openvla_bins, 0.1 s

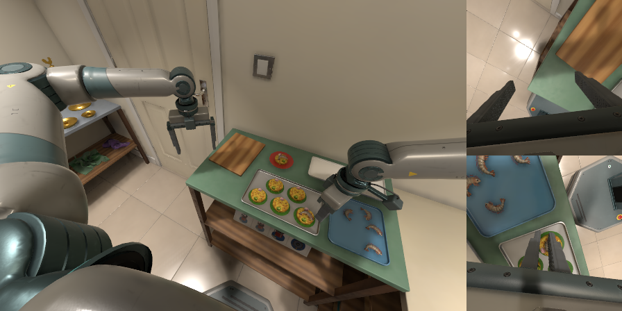R 289 193 542, 0 70 71, -84 39 -38, 16. L -147 -30 669, 0 70 71, 98 -14 13, 128. Base. Camera 578, 0 -70 -71

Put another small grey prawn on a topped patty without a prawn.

146 135 121 128 125 125 38 128 128 128 128 128 128 254 128 128 128
